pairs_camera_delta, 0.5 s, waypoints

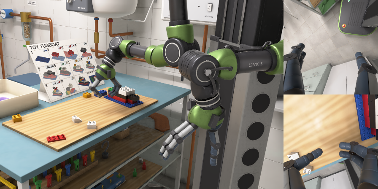R -163 11 1332, -3 94 34, 86 -14 49, 37, tips 0 -28 129, 12 27 130, -12 26 130. L 124 159 755, -31 92 23, 91 22 36, 126, tips 0 75 145, 12 -74 147, -12 -74 147. Base. Camera 529, 5 -94 -32

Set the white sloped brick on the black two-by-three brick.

R: position x=-80 y=+45 z=-90 rotation rx=+1.6 ry=-54.6 rz=-18.4 grip=+1 thumb thumb_x=+0 thumb_y=+0 thumb_z=+0 index index_x=+0 index_y=+0 index_z=+0 middle middle_x=+0 middle_y=+0 middle_z=+0 | L: position x=+0 y=+0 z=+0 | base forward=+0 left=+0 turn_left=+0.0
